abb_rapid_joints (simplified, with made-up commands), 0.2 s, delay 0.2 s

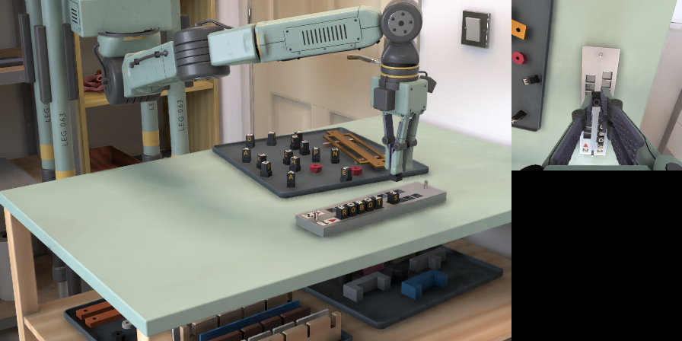R joints -1 107 -90 54 -75 100 -50, 793 316 85, -2 0 -100, 96 27 -2, 12. Torso joints 528. Base. Camera 2009 -460 534, -88 37 -31, 39 92 -2
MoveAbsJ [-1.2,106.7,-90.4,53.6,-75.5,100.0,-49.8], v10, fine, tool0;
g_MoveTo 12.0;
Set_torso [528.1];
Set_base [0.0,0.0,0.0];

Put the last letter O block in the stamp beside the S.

MoveAbsJ [-3.9,106.2,-91.6,46.9,-76.7,99.8,-50.1], v150, fine, tool0;
g_MoveTo 7.7;
Set_base [-0.1,0.1,0.0];
